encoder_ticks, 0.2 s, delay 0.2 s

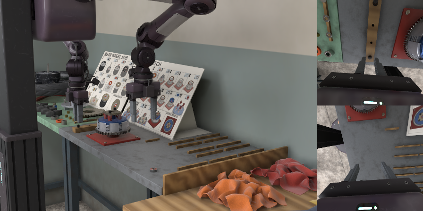R joints 82 36 -121 123 -63 -24 83, 287 -125 131, 0 0 -100, 100 0 0, 66. L joints 63 70 -124 123 -39 -37 -51, 212 264 56, 0 0 -100, 0 -100 0, 26. Torso joints 879. Base. Camera -521 -1466 508, 53 82 -21, 84 -54 0
2986,2456,676,3453,1337,1773,2994,66,2767,2840,637,3450,1604,1631,1468,26,879,0,0,2048

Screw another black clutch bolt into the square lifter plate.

2985,2455,675,3453,1337,1773,2995,66,2760,2839,634,3441,1619,1633,1454,26,879,0,0,2048
